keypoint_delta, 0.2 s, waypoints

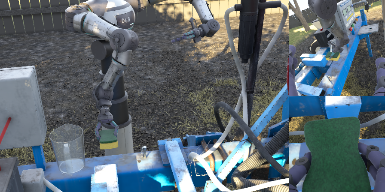R -171 694 1100, 11 68 -73, -99 0 -14, 46, tips 0 -30 96, 8 26 97, -8 28 97. L 125 434 1430, -84 7 -53, -46 42 78, 83, tips 0 50 96, 8 -49 97, -8 -49 97. Camera 1475, -2 44 90, 100 5 0

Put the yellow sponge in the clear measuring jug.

R485457510487482483517482488t500506500i500496500m500494500 L500500500
